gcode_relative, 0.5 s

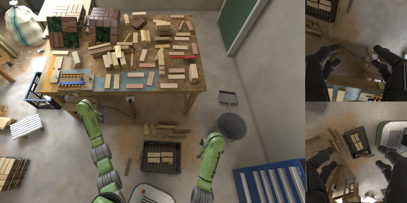R 558 -146 965, 0 0 -100, -100 0 0, 90, tips 18 -53 147, 18 53 147, -18 53 147, -18 -53 147. L 459 642 912, 0 0 -100, -60 80 0, 71, tips 18 44 147, 18 -43 147, -18 -43 147, -18 44 146. Base. Camera 229 99 2091, 42 17 -89, 40 -92 2

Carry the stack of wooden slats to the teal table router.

T1 G91 G1 X0.7 Y-0.7 Z-0.9 A-0.2 B0.0 C0.0 S89.9
T2 G91 G1 X0.5 Y-0.7 Z0.2 A0.0 B0.0 C0.0 S71.7
M100 (base) 38.8 -84.8 2.6
